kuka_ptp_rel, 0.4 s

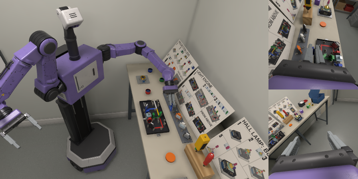R joints 170 -15 -96 144 99 -98 89, 245 -473 326, 87 2 -50, -4 -99 -11, 94. L joints 89 60 83 87 110 43 -52, 656 234 146, 51 -60 -62, -77 -64 0, 11. Torso joints 769. Base. Camera 817 -581 1000, -36 63 -69, 85 53 5

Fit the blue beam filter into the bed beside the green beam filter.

R: PTP_REL {A1 -0.01, A2 -0.05, A3 0.01, A4 0.02, A5 0.00, A6 0.00, A7 0.02}
L: PTP_REL {A1 -1.63, A2 1.07, A3 2.37, A4 -3.19, A5 5.55, A6 16.70, A7 -24.59}
L: GRIP(0.0)
